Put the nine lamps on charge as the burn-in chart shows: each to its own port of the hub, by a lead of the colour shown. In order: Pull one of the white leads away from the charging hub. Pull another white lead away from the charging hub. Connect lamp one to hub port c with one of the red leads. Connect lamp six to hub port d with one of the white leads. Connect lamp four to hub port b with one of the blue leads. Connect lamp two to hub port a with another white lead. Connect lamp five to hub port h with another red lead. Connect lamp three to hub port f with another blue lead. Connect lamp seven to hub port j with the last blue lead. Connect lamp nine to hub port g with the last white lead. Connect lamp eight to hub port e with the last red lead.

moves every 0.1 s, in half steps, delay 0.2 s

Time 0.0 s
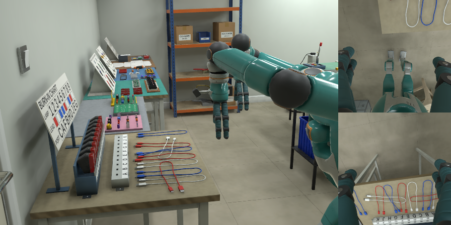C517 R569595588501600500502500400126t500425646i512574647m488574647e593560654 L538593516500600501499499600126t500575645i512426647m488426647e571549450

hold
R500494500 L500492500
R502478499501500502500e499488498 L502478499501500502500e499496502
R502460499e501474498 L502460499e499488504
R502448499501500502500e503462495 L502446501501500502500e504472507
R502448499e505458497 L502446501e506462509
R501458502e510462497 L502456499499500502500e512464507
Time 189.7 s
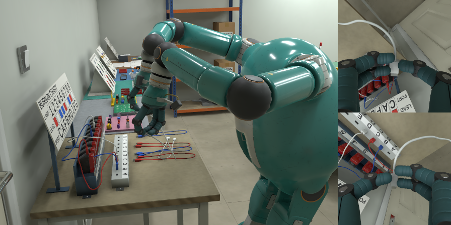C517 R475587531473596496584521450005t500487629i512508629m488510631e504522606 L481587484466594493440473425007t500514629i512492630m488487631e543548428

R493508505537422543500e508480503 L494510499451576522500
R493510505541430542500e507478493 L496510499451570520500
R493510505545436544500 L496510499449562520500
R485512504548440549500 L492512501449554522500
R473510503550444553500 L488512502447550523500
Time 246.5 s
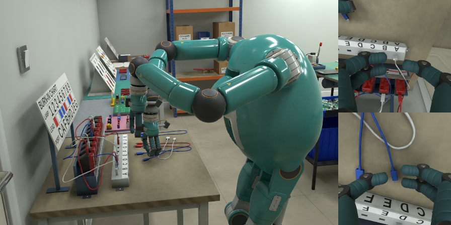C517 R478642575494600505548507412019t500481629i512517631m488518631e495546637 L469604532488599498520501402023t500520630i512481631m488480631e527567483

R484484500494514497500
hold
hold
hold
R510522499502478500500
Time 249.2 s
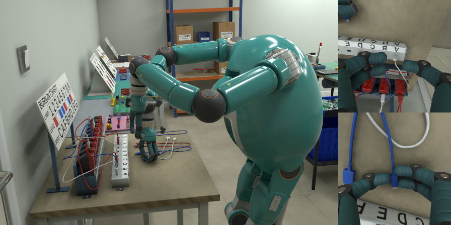C517 R476649575498600499558500418009t500485629i512507630m488513630e495553637 L469604532488599498520501402023t500520630i512481631m488480631e527567483

Rt500513493i500492495m500490495
Rt500513492i500491494m500489494
Rt500513493i500490495
hold
R500496500m500489495 Le500492498
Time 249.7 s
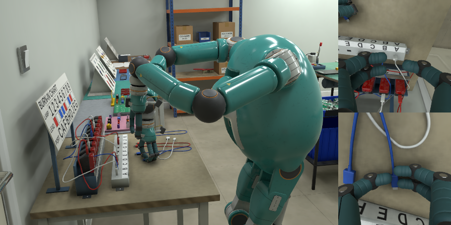C517 R476649575498600499558500418005t500487628i512507629m488511630e495553637 L469604532488599498520501402023t500520630i512481631m488480631e527567483

R498488502500502500500t500513492
R489474509500512500500 Le500484496
R479464522500528500500i500489494m500488494
R469456540498544500500
R463456554498554500500 L500502502
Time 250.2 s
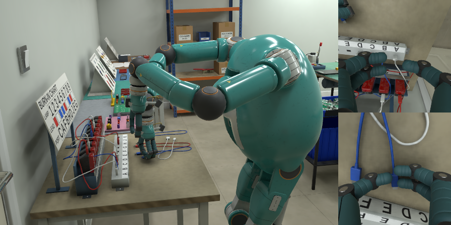C517 R474645577498600500552501415004t500488629i512507630m488511630e495551638 L469604532488599498520500402023t500520630i512481631m488480631e527565482

R466466562500552500500 L499506512498500500500
R475478567500548500500e502474549 L497512524
R480486578500546500500e503474557 L495522542
R479488586500544500500e506480565 L493530558e477512537
R482494597500542498500e511486572 L491540575e471516551
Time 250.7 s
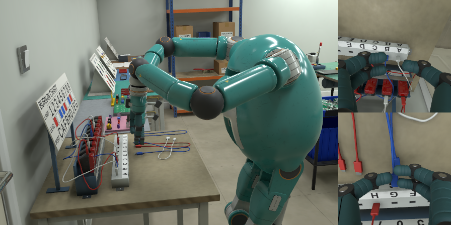C517 R466636593497600500507500400004t500488629i512507631m488511630e495543651 L468606536488599497520500402023t500520630i512481631m488480631e526565484

R481492600500540500500e515484572 L487542587
R484496597500536500500e518488567 L486550595
R485498589500532498500e519490559 L486552599
R487496573500526498500 L485548601
R493500556500518500500 L488550599
